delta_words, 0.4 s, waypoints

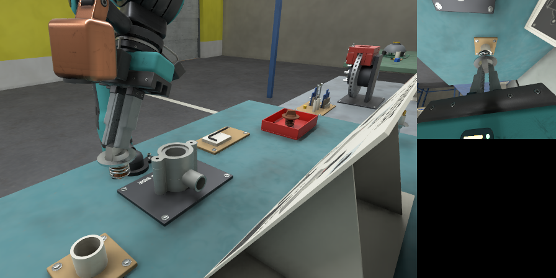R -130 154 334, -21 86 -46, 91 0 -42, 11. Camera 1165, 0 42 91, 100 0 0

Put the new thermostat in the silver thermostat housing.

R right 59 down 4 away 121 cw 15 tipleft 1 close 11
